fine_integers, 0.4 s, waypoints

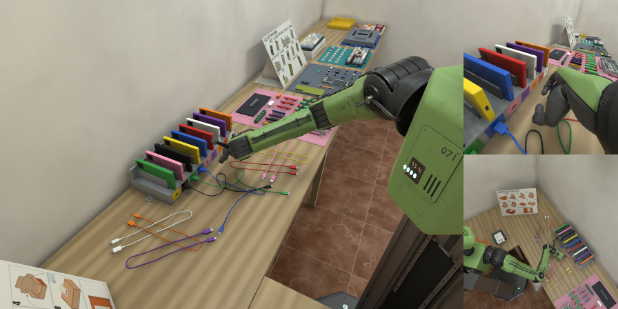R 342 -607 62, 36 -33 -87, -53 -85 10, 13, tips 18 27 106, 17 67 107, 7 43 74, -10 40 66. Base. Camera 519 269 789, -18 -76 -63, -97 25 -2
34170,-60692,6245,27385,-7435,6540,1314,1775,2701,10594,1737,6695,10747,669,4335,7360,-983,4029,6623,0,0,0

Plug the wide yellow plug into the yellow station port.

34038,-60750,6248,27406,-7434,6565,1328,1776,2694,10595,1699,6643,10760,669,4337,7372,-984,4021,6560,29,-1,-1857
